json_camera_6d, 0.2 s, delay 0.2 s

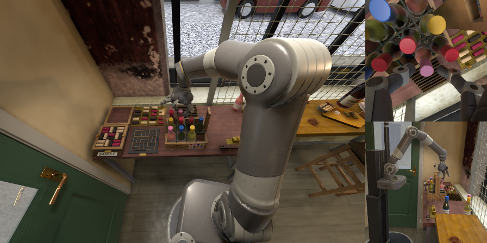R -10 -65 799, -9 55 83, -83 -50 24, 42, tips 0 -34 176, 30 120 161, 0 32 178, -30 122 159. Base. Camera 1664, 0 -60 -80
{"arm": {"position": [-0.010, -0.065, 0.799], "rotation": [-0.544, 0.673, -0.502, -0.834, -0.497, 0.238], "gripper": 0.042, "thumb": [0.000, -0.034, 0.176], "index": [0.030, 0.120, 0.161], "middle": [0.000, 0.032, 0.178], "ring": [-0.030, 0.122, 0.159]}, "base": [0.000, 0.000, 0.000]}

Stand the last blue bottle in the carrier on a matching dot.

{"arm": {"position": [0.001, -0.105, 0.744], "rotation": [-0.551, 0.671, -0.497, -0.830, -0.503, 0.240], "gripper": 0.042, "thumb": [0.000, -0.034, 0.176], "index": [0.030, 0.124, 0.158], "middle": [0.000, 0.031, 0.178], "ring": [-0.030, 0.125, 0.157]}, "base": [0.000, 0.000, 0.000]}
